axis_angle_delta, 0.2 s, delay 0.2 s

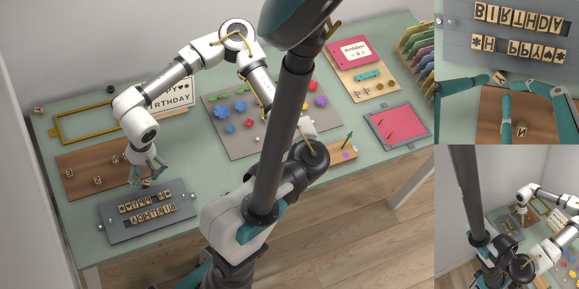R 376 77 53, 0 0 -100, 57 82 0, 30, tips 0 -38 200, 11 6 200, -11 7 200. Base. Camera -262 499 1572, 34 -39 -86, -61 -79 11

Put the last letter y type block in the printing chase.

position: 0.0 0.0 -1.7; rotation: -0.38 0.91 -0.13 0.2; gripper: 3.0; thumb: 0.0 -0.1 0.0; index: 0.0 -0.1 0.0; middle: 0.0 0.0 0.0
base: 0.0 0.0 0.0
